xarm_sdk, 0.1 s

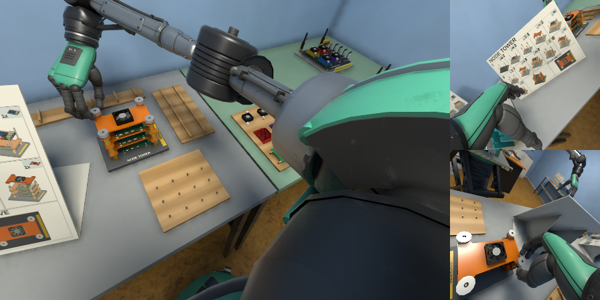R 583 -143 121, -1 3 -100, -50 86 4, 27, tips 15 26 124, 24 68 125, 6 68 125, -10 40 64, -22 40 56. L 384 372 213, 0 0 -100, -88 48 0, 96, tips 15 12 123, 21 -106 124, 4 -106 125, -13 -107 122, -28 -104 102. Base. Head -46 46. Camera 112 -57 483, 38 -50 -78, -71 -70 10
right.set_servo_cartesian([583.0, -142.9, 121.5, 178.0, 0.4, -149.7])
right.set_gripper_position(235)
right.move_thumb(14.6, 26.1, 124.0)
right.move_index(23.9, 67.6, 125.1)
right.move_middle(6.1, 67.7, 125.2)
right.move_ring(-9.9, 39.8, 63.6)
right.move_little(-21.8, 39.5, 55.6)
left.set_servo_cartesian([383.5, 371.8, 213.0, 179.8, 0.0, -118.4])
left.set_gripper_position(850)
left.move_thumb(15.1, 12.0, 123.1)
left.move_index(21.1, -105.7, 124.2)
left.move_middle(4.0, -106.2, 125.3)
left.move_ring(-12.5, -106.9, 121.5)
left.move_little(-28.1, -104.4, 102.2)
base.move(0.0, 0.0, 0.0)
head.move(-45.8, 46.1)

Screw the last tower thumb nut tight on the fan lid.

right.set_servo_cartesian([582.4, -143.7, 120.1, 178.5, -0.1, -140.7])
right.set_gripper_position(238)
right.move_thumb(14.7, 25.6, 124.8)
right.move_index(23.9, 66.9, 125.2)
right.move_middle(6.0, 67.7, 125.4)
right.move_ring(-9.9, 39.7, 65.6)
right.move_little(-21.8, 39.5, 57.6)
left.set_servo_cartesian([383.2, 371.5, 213.2, 179.8, 0.0, -118.4])
